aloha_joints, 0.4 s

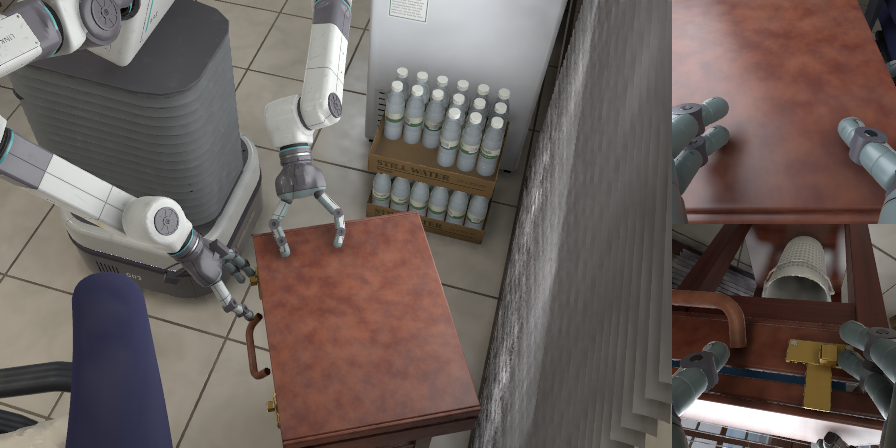R joints 45 115 -74 129 19 -10 -39, 498 -505 658, 55 9 -83, -43 88 -19, 80, tips 0 -49 145, 12 48 147, -12 48 147. L joints 98 -16 -95 60 -131 31 -61, 591 -399 709, 41 -72 -56, -90 -44 -9, 80, tips 0 49 146, 12 -48 147, -12 -49 147. Torso joints 77. Camera 860 -1111 1784, -18 57 -80, 95 30 0
[1.705, -0.279, -1.650, 1.056, -2.280, 0.539, -1.070, 0.64, 0.000, 0.049, 0.146, 0.012, -0.048, 0.147, -0.012, -0.049, 0.147, 0.780, 2.010, -1.288, 2.260, 0.324, -0.180, -0.683, 0.63, 0.000, -0.049, 0.145, 0.012, 0.048, 0.147, -0.012, 0.048, 0.147, 0.077]

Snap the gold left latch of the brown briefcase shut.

[1.701, -0.291, -1.660, 1.037, -2.283, 0.543, -1.078, 0.62, 0.000, 0.046, 0.146, 0.012, -0.045, 0.147, -0.012, -0.046, 0.147, 0.730, 2.011, -1.238, 2.220, 0.359, -0.144, -0.698, 0.63, 0.000, -0.049, 0.146, 0.012, 0.048, 0.147, -0.012, 0.048, 0.147, 0.076]
